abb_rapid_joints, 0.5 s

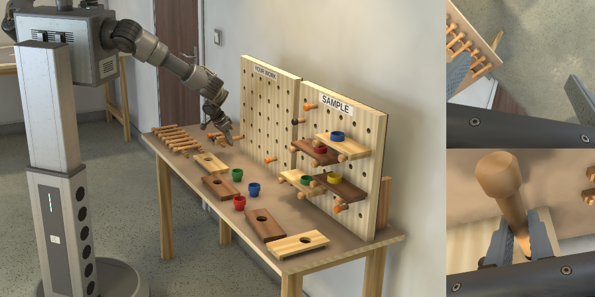R joints 37 46 -60 71 -41 -46 126, 553 -485 80, 33 -29 -90, 67 75 0, 18. L joints 136 19 -100 125 -67 38 -159, 373 106 588, 0 0 -100, 0 100 0, 110. Torso joints 923. Base. Camera -1809 -1429 1076, 86 35 -38, 38 -92 -1
T_ROB_R: MoveAbsJ [36.7,45.6,-59.6,70.6,-41.4,-45.8,125.9], vmax, fine, tool0;
T_ROB_R: g_MoveTo 17.6;
T_ROB_L: MoveAbsJ [136.3,18.6,-100.1,125.5,-66.5,38.3,-158.8], vmax, fine, tool0;
T_ROB_L: g_MoveTo 110.0;
Set_torso [922.6];
Set_base [0.0,0.0,0.0];

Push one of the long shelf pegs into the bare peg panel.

T_ROB_R: MoveAbsJ [37.3,45.4,-59.5,69.1,-41.3,-44.9,125.0], vmax, fine, tool0;
T_ROB_R: g_MoveTo 0.4;
Set_base [-0.2,0.0,0.0];
